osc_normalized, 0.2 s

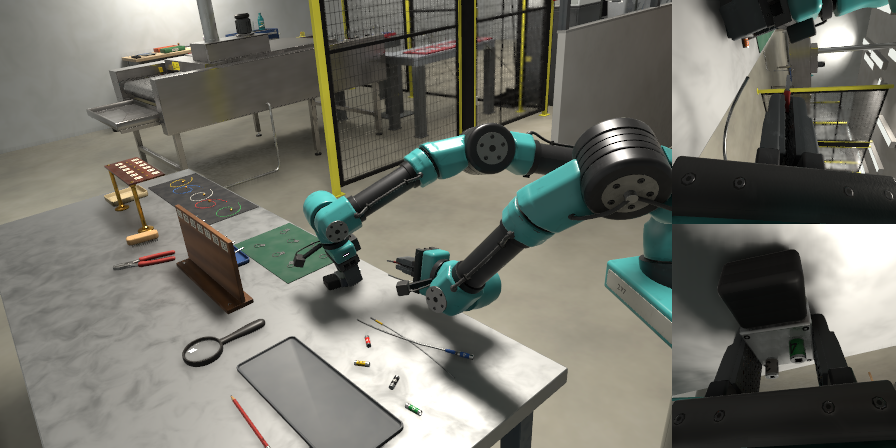R 789 -277 17, -24 -8 -97, 29 -96 0, 44. L 669 -169 88, 55 -83 -11, -19 -25 95, 4. Camera 855 826 673, -4 -91 -42, -99 9 -11

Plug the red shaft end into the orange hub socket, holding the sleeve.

[0.000, 0.000, 0.000, 0.000, 0.000, 0.000, 0.28, 0.000, 0.000, 0.000, 0.000, 0.000, 0.000, 1.00]
